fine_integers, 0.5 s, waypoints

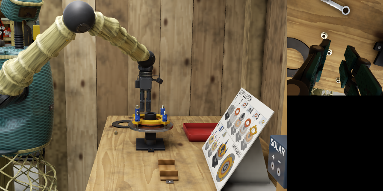R 657 35 122, 0 -1 -100, 13 -99 1, 29. Base. Camera 881 -1688 512, -13 97 -19, 99 14 1
65721,3521,12170,31266,2055,-36,2876,0,0,0

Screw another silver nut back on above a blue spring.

65982,6999,4631,30186,8679,60,2879,-1,3,-1
